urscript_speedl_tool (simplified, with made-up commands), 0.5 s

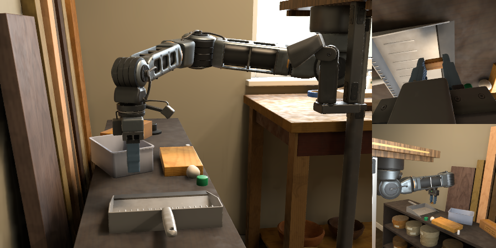R -129 322 987, 0 100 0, -17 0 99, 33. Camera 422, 0 22 98, 100 0 0

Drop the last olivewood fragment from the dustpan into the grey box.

speedl(in_tool([0.008, 0.235, -0.037, 0.01, 0.01, -0.21]), a=5)
rq_move(254)
